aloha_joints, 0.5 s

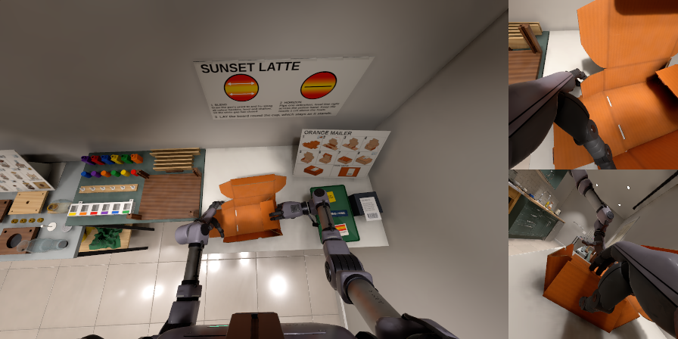R joints 8 7 55 78 -92 -119, 313 -117 62, -6 58 -81, -10 80 59, 54, tips 15 11 124, 24 80 125, 5 79 124, -11 40 66, -27 38 60. L joints -20 -2 95 28 -51 8, 305 151 59, -18 -58 -80, -95 -11 29, 96, tips 16 38 107, 29 -132 104, 5 -134 106, -19 -133 102, -45 -125 81. Torso joints 739. Base. Camera 216 -1 976, 36 -1 -93, -2 -100 0
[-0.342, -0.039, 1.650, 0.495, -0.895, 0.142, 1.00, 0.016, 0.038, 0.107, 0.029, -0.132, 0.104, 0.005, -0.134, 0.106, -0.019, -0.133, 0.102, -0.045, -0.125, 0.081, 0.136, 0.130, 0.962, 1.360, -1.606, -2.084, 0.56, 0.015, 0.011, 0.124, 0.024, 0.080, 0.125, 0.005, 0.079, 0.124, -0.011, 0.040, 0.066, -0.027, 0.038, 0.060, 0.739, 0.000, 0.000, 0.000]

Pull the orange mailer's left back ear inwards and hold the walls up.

[-0.461, -0.037, 1.669, 0.894, -0.718, -0.048, 1.00, 0.016, 0.037, 0.107, 0.029, -0.132, 0.105, 0.005, -0.134, 0.105, -0.019, -0.133, 0.102, -0.045, -0.125, 0.081, 0.130, 0.130, 0.963, 1.334, -1.589, -2.079, 0.41, 0.015, 0.012, 0.124, 0.024, 0.081, 0.125, 0.005, 0.059, 0.120, -0.011, 0.040, 0.066, -0.027, 0.038, 0.060, 0.738, 0.000, 0.000, 0.000]
